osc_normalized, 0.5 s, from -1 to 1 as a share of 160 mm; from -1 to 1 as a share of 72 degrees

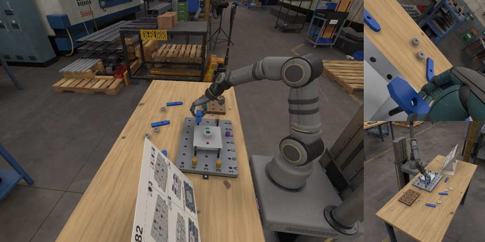R 423 -265 95, 0 -1 -100, 100 1 0, 23, tips 13 21 104, 18 57 105, 4 57 106. Base. Camera 408 481 633, 11 -78 -61, -99 -13 -1

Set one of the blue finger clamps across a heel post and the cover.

[-0.002, -0.002, -0.080, 0.000, 0.000, 0.000, 0.78, 0.000, 0.000, 0.000, 0.000, 0.000, 0.000, 0.000, 0.000, 0.000, 0.000, 0.000, 0.000]
